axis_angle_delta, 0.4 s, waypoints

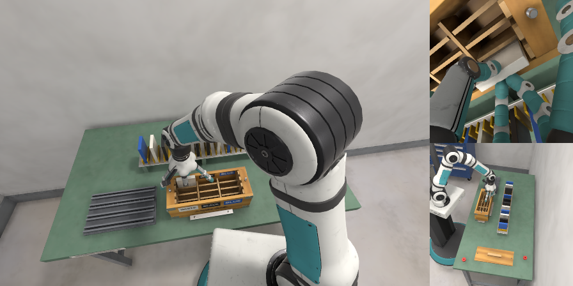R 363 354 143, -3 2 -100, 95 30 -2, 12, tips 0 -14 147, 89 -29 145, 8 12 147, -8 12 146, -98 -32 141. Base. Camera 16 198 826, 61 7 -79, 12 -99 0

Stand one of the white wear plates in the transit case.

position: 0.0 0.0 0.1; gripper: 1.7; thumb: 0.0 -0.3 0.0; index: 0.4 -0.1 -0.2; middle: 0.2 0.3 0.0; ring: -0.2 0.3 0.0; little: -0.2 -0.1 -0.1
base: 0.0 0.0 0.0
